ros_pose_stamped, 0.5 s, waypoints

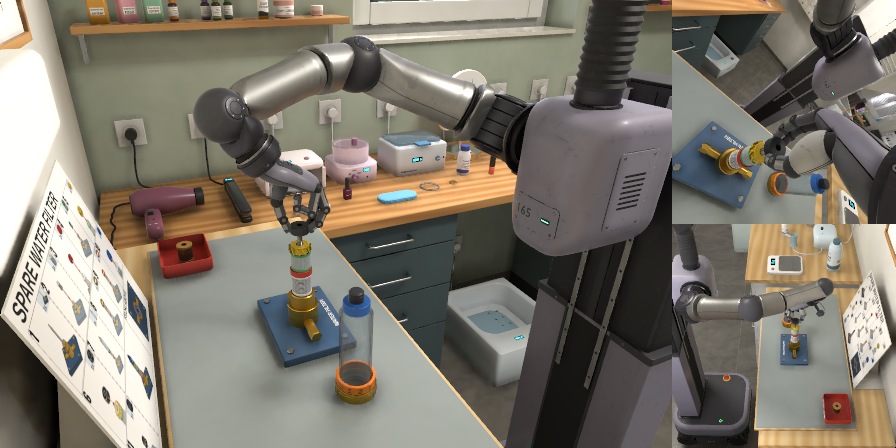R 462 -125 206, 0 0 -100, -99 14 0, 21, tips 13 22 104, 20 55 105, 5 55 105, -8 36 47. Base. Camera 652 501 533, -33 -83 -45, -93 37 -1
pose: {position: {x: 0.4625, y: -0.1253, z: 0.2058}, orientation: {x: 0.656, y: -0.754, z: 0.000, w: 0.001}}
gripper: {position: 0.0209}
thumb: {thumb_x: 0.0129, thumb_y: 0.0217, thumb_z: 0.1042}
index: {index_x: 0.0202, index_y: 0.0549, index_z: 0.1050}
middle: {middle_x: 0.0051, middle_y: 0.0554, middle_z: 0.1050}
ring: {ring_x: -0.0084, ring_y: 0.0359, ring_z: 0.0470}
base: {forward: 0.0000, left: 0.0000, turn_left: 0.000}

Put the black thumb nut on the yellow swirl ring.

pose: {position: {x: 0.4626, y: -0.1258, z: 0.1938}, orientation: {x: 0.657, y: -0.754, z: -0.001, w: 0.002}}
gripper: {position: 0.0060}
thumb: {thumb_x: 0.0152, thumb_y: 0.0425, thumb_z: 0.0972}
index: {index_x: 0.0184, index_y: 0.0440, index_z: 0.1013}
middle: {middle_x: 0.0048, middle_y: 0.0456, middle_z: 0.1018}
ring: {ring_x: -0.0083, ring_y: 0.0350, ring_z: 0.0479}
base: {forward: 0.0002, left: 0.0002, turn_left: 0.000}
